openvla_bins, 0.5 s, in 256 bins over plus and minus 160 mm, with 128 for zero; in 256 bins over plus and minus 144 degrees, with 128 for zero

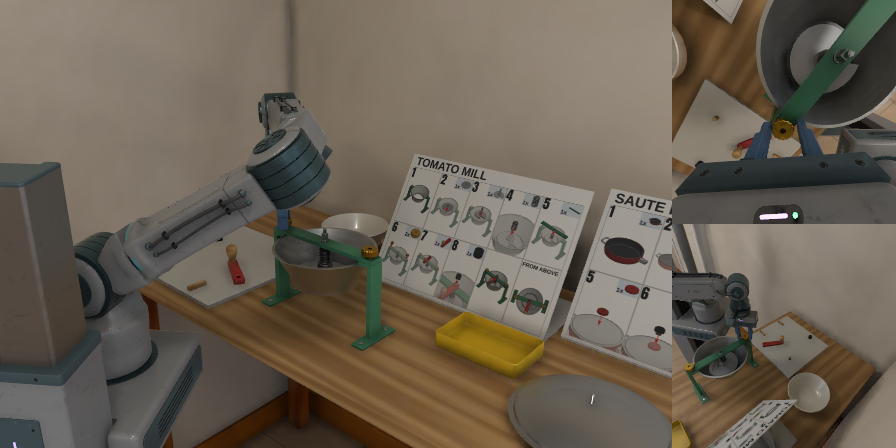R -106 -8 1339, 1 93 36, -1 36 -93, 37. Camera 656, 0 -93 -36

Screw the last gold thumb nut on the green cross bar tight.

128 128 128 128 128 128 0
